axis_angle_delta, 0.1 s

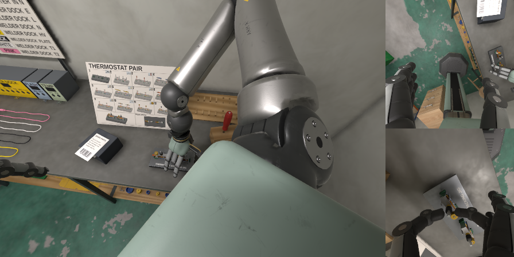R 319 -275 58, 1 0 -100, -8 100 0, 17, tips 0 -18 128, 23 81 143, 0 16 131, -23 81 144. L 398 102 361, 0 0 -100, 0 -100 0, 126, tips 0 76 145, 23 -74 147, 0 -74 147, -23 -74 147. Base. Head -52 52. Camera 100 -60 637, 38 -48 -79, -79 -62 0

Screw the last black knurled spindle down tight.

right position: -0.1 0.0 0.0; rotation: -0.01 -0.01 1.00 26.2; gripper: 1.8; thumb: 0.0 0.0 0.0; index: 0.0 1.7 -1.0; middle: 0.0 0.1 0.0; ring: 0.0 1.4 -0.8
left position: 0.0 0.0 0.0; rotation: -0.56 -0.83 0.00 0.1
base: 0.0 0.0 0.0
